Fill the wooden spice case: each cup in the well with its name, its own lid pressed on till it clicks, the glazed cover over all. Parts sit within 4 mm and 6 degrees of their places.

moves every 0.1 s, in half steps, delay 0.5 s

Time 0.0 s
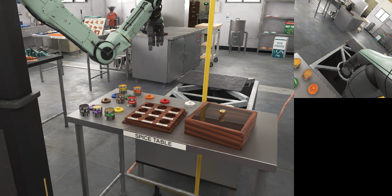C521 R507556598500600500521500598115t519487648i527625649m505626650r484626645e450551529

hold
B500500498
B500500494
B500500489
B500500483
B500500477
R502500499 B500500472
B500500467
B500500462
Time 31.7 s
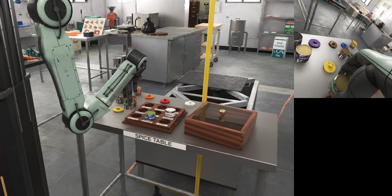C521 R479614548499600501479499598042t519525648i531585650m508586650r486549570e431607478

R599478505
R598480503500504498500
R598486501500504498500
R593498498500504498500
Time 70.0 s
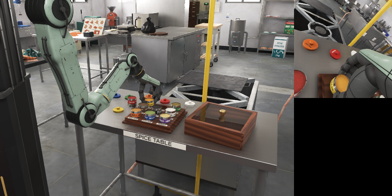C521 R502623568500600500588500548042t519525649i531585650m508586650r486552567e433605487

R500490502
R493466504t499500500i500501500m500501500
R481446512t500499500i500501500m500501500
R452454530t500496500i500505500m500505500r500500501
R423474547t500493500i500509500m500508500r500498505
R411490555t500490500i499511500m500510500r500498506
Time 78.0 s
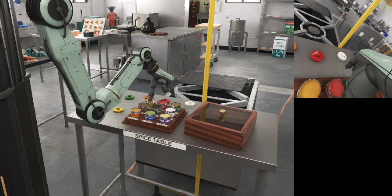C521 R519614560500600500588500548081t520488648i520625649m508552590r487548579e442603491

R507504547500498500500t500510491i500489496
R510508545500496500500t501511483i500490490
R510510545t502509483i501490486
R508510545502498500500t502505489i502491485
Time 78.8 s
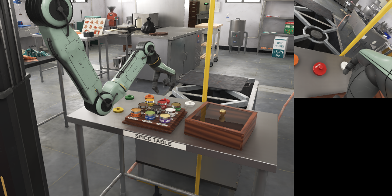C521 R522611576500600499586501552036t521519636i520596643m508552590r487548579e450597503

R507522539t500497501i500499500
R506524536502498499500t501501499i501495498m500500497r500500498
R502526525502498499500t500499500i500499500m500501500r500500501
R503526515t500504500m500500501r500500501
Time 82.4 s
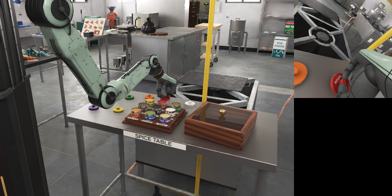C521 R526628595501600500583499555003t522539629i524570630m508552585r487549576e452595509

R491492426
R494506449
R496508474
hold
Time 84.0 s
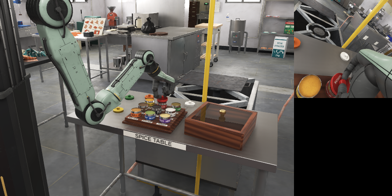C521 R520618559500600500583500555003t522539629i524570630m508552585r487549575e442604489

R499530498
hold
hold
R500514500t500501501
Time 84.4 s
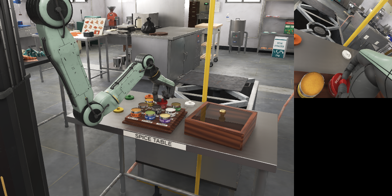C521 R520622559500600500583499555003t522538628i524569630m508552585r487549575e440604487

R500502500t500500501i500499500
R500496500t500499500i500501500
R498488501
R492472517t500499499i500502499
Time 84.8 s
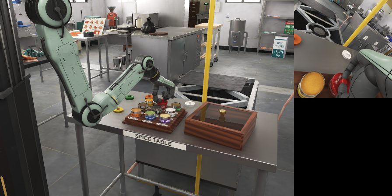C521 R520622560501600501583498555004t522538627i525570629m508552585r487549575e440604487

R486462540t500498500i500502500
R479478571t500495501i499507501m500500502r500500502
R473504594i498508501m500500503r500499503
R470518602i499506501r500499503
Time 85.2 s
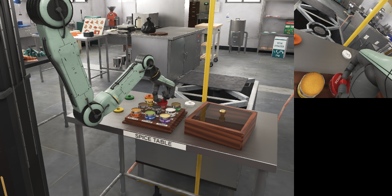C521 R520622560500600500583500555005t522537628i524570629m508552585r487549575e440604488

R468520601m500500502r500500502
R468522601m500500502
R470522600i500501500r500500501
R470526600
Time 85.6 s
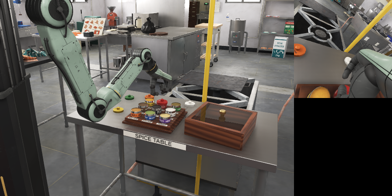C521 R516617571500600500583500555011t522534628i524575629m508552586r487549576e443602494

R471530596
R476532573
R485530546
R493520521
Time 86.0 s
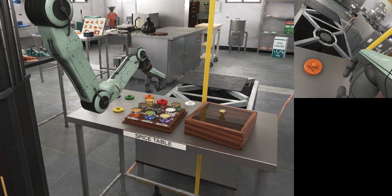C521 R510622594500600499583500555014t522532628i523579630m508552589r487549579e444598505

hold
hold
hold
R502518499t501502500i500499500
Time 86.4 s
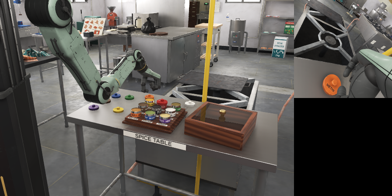C521 R504628612500600499583501555015t522532628i523580630m508552589r487548579e445593517

R502534499t500505500i500496500
R500528498
R500514500i500496500
R500506500i500496500
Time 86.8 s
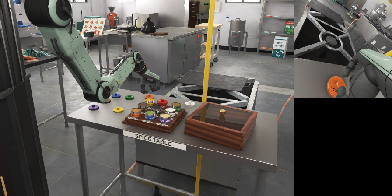C521 R504630614500600500583500555015t522532628i523580630m508552589r487548579e444592518

Rt500501500i500496500
Rt500502500i500495500
Rt500503500i500495500
Ri500495500
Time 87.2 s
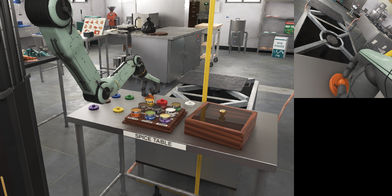C521 R504635614500600500583500555009t522537629i523577630m508552589r487548579e444593517

Rt500498500i500499500
Rt500499499i500500499m500500498r500500499
Rt501500499m500500497r500500497
R500498500t501503499i501498499m500500497
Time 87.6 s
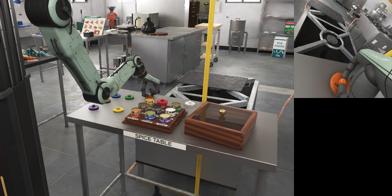C521 R504635614500600500583500555005t522538629i524572630m508552589r487548579e444593517

R500490500i500498500m500500498
R499462496t500502500m500500498r500501499
R497436485r500501499
R493428459
R488438431
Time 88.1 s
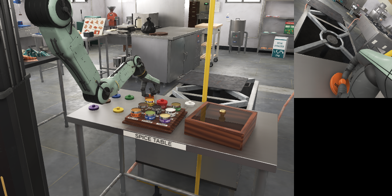C521 R504635614500600500583500555005t522538628i524571630m508552587r487548578e444593517

R482454411
R480470403
R481482399
R481486397
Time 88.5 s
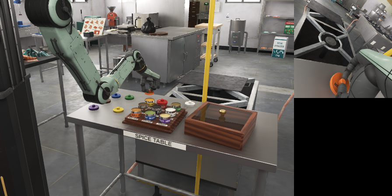C521 R504626611501600501583499555004t522539629i524570631m508552585r487549576e444593517

R481486397
R481486397
R481486399
R479486398
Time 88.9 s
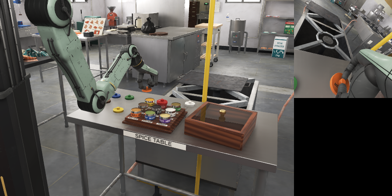C521 R500616592501600501583499555004t522539629i524570631m508552585r487549576e440599506

R480488396
R481490397
R481496397
R482506403
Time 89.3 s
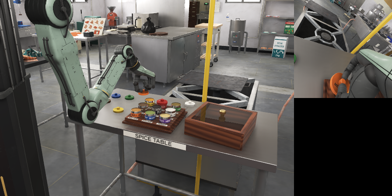C521 R494612567501600501583499555004t522539629i524570631m508552585r487549576e432605487

R486522431
R491532461
R497524485
hold
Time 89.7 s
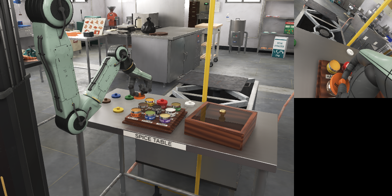C521 R490610547501600501583499555004t522539629i524570631m508552585r487549576e426607477

hold
hold
R499512498
R497524495
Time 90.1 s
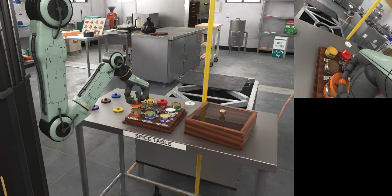C521 R487615534500600501583500555004t522539629i524570631m508552585r487549576e415607464

R499526496
R499522498
R500520500
R500522500
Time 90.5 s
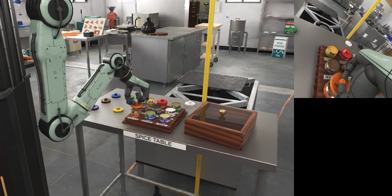C521 R488615534500600500583500555004t522539629i524570631m508552585r487549576e415607464

R500524500
R498528500
R498528500
hold
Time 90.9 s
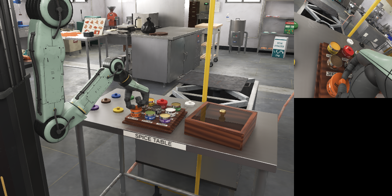C521 R487621534500600500583500555004t522539629i524570631m508552585r487549576e412607461

hold
R500514500t500501501i500499501
R500502498t500500501i500499500
R500496500t500499500i500501500
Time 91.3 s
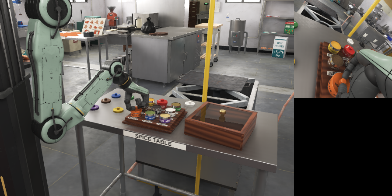C521 R487622534501600501583498555004t522538627i524570629m508552585r487549576e410606460

R498488501
R489466512t500499499i500502499
R477450525t500498500i500502500
R462458546t500495501i499507501m500500502r500500502
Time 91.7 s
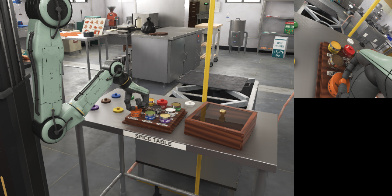C521 R487622534501600501583499555004t522538628i524570629m508552585r487549576e411607460

R448474564i499508501m500500503r500499503
R439484574i499506501
R436490577m500500503r500499502
R434498579r500500501
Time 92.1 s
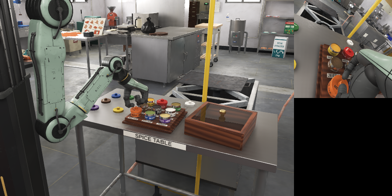C521 R486617536500600500583499555006t522537627i524571629m508552585r487549576e413607462

R436508577
R454522557i500501500
R474532531
R489526512
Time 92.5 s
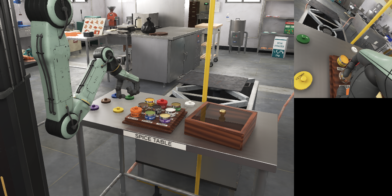C521 R474612550501600500583499555014t522532628i523579630m508552588r487548579e420608468

hold
hold
hold
R500502500
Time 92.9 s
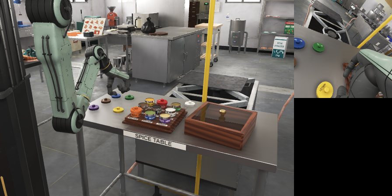C521 R463615565501600499583500555015t522532628i523580630m508552589r487548579e422607476

R500508500e500506498
R500522498e500522500
R500538500e500538500
R502546500e500544498
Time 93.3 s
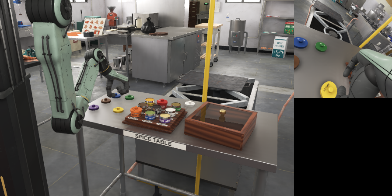C521 R462617565500600500583500555015t522532628i523580630m508552589r487548579e422607475

R502544500e500542500
R500534500e501540502
R500518500e501526504
hold
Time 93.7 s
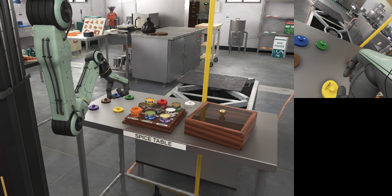C521 R462621565500600500583500555015t522532628i523580630m508552589r487548579e422609475

hold
hold
hold
R498504500
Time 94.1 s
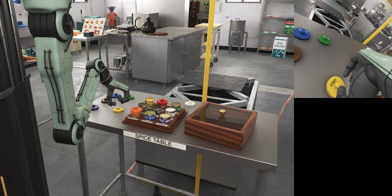C521 R462629565500600500583500555015t522532628i523580630m508552589r487548579e422619475

R498520500t500504500i500497500
R500534500t500505500i500496500
R502528500i500496500
R500516498i500496500
Ri500496500
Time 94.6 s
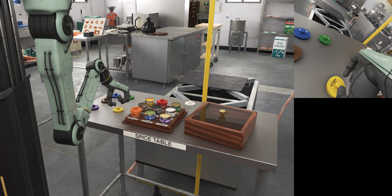C521 R462629565500600500583500555015t522532628i523580630m508552589r487548579e422620475

R500502500t500501500i500495500
Rt500502500i500496500
Rt500503500i500495500
Rt500498500i500496500
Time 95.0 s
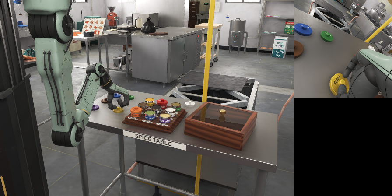C521 R462635565500600500583500555009t522537628i523577630m508552589r487548579e421620472

Rt500499500i500499500
Rt500501499m500500498r500500499
R500500500m500500497r500500498
R500498500t500503500i500499500m500500497r500500497
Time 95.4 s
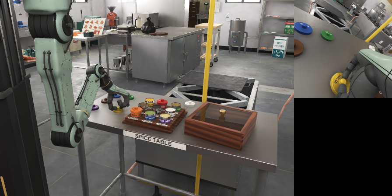C521 R462636565500600500583500555005t522538628i524572630m508552589r487548579e421620472

R500490500m500500498
R506466501m500500498r500501498
R516444502
R540436503
R563440505
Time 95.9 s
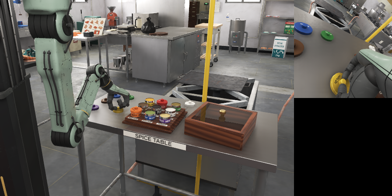C521 R462636565500600500583500555004t522538628i524570630m508552587r487548578e421620472

R579450505
R587458506
R589464507
R589468505
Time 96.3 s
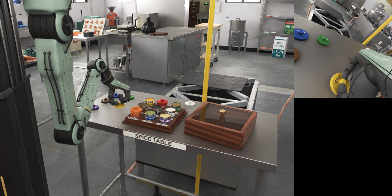C521 R465627565500600500583500555004t522539629i524570631m508552585r487549576e422620476

R589476505
R585486506
R563506505
R534522502
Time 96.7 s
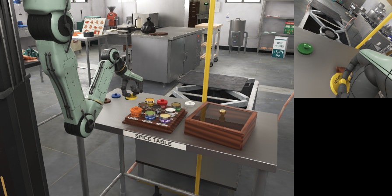C521 R482616566500600500583500555004t522539629i524570631m508552585r487549576e430618489

R510520500
R500508500
hold
hold
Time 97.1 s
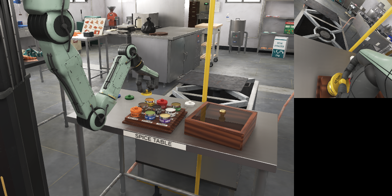C521 R501612567499600500583501555004t522539629i524570631m508552585r487549576e441614497

R498512500
R497524497
R497526497
R498522500
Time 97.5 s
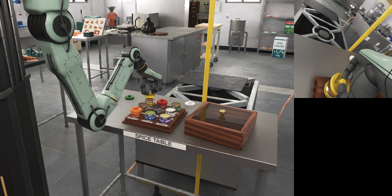C521 R504615567500600500583500555004t522539629i524570631m508552585r487549576e441614496

R500520500
R500520500
R500522500
R500528500
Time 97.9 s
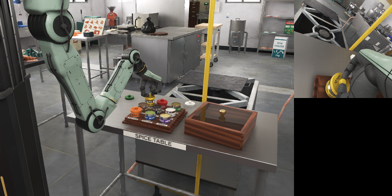C521 R504618567500600500583500555004t522539629i524570631m508552585r487549576e440615495

R500530500
hold
hold
R498514500t500501500i500499500
